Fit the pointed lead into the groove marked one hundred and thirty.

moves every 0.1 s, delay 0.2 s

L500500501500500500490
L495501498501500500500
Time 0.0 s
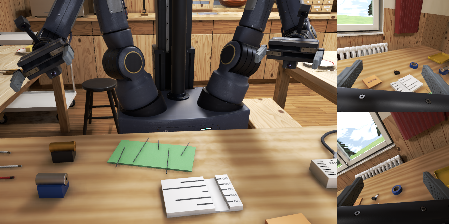C525 R434544389530507405412541476110e443478484 L563540403452507412412502548110e584481510

R500499501 L486502495502499499480
L475505491504498498500
L465508488506498498481
L460510486507498498500
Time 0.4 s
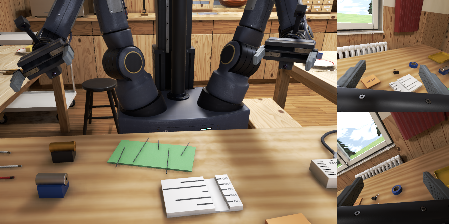C525 R434544389530507405412541476110e444478485 L557541401454510412412501547090e585481509

L457511487507498497500
L464510491506498497500
L480506496504499498500
hold
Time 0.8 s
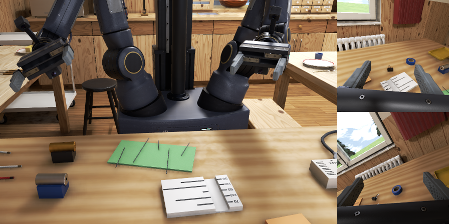C525 R434544389530507405412541476110e444478485 L543545396456520412411500545080e588481503

hold
hold
hold
hold
hold
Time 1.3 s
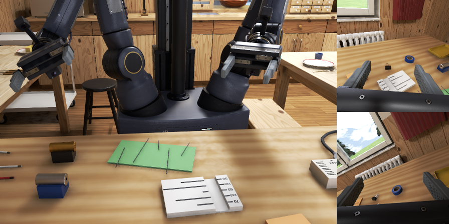C525 R434544389530507405412541476110e444478485 L540546395457522412410500544080e589481499

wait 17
Le494498501
Le484495502
Le470491503
Le456487502
L496505500502500499490e441485498
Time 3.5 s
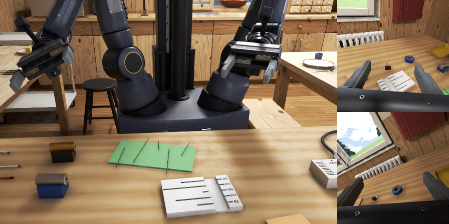C525 R434544389530507405412542476110e444478485 L540546395457521412410500544080e588481501

L478515496506500498500e421483489
L457527492511499496480e403485481
L440537489516498495500e394491477
L431543490519497495485e394501481
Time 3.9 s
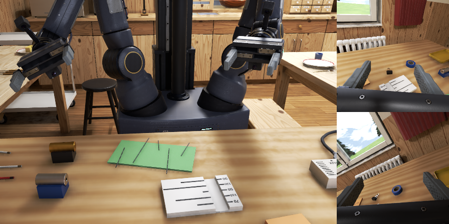C525 R434544389530507405412541476110e444478485 L539542395459519411409501542072e571477503

L435538495518497495500e408512495
L448523502513497495490e438516509
L455518507512496495500e460514512
L455521511513496495493e477509506
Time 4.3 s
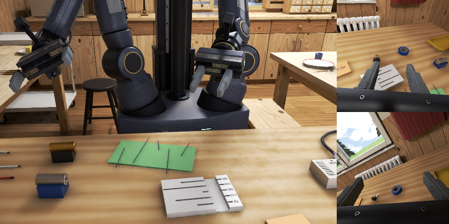C525 R433544389529507405412542476110e444478485 L514556391465541416408498538042e534480500

L458522516514496495500e493503499
L461524523514495495500e502498492
L466524529514495495500e508495487
L470525534514495495500e509495483
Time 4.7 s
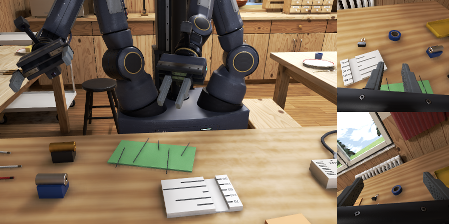C525 R433544389530507405412542476110e444478485 L495565396473559424405499532032e528483500

L478523535513496496500
L485518531511497497500e506498486
L490514526509498497500e506498487
L495510519506498498500e503498491
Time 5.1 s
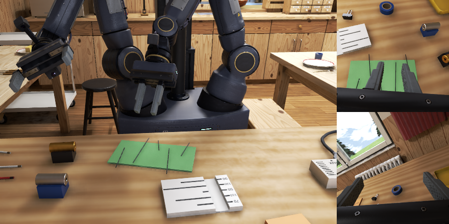C525 R433544389530507405412542476110e444478484 L483575409483574435403499525032e531481494

L498505511503499499500e502498494
Le503498494
L500500501e504498492
Le504498492
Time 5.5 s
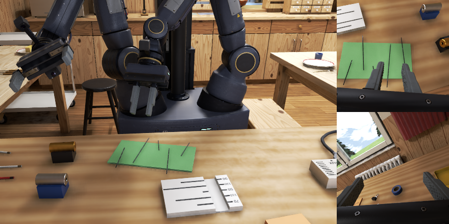C525 R433544389530507405412542476110e444478485 L481579416486579441403500523032e530482494

hold
hold
L501500501
R501504501e500504500 L501504501e498505502
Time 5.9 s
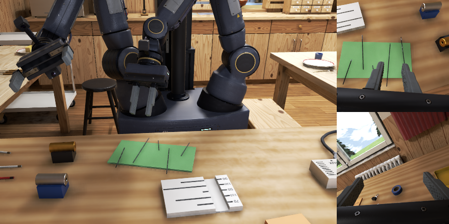C525 R433544389530507405412542476110e444478485 L481579416486579440403500523032e530482494

R501511501e500512500 L501512501e499513502
R501519500e499519499 L501520500e499520501
R501524500e497522497 L501524500e497523500
R501525501e496522497 L501525501e497523501
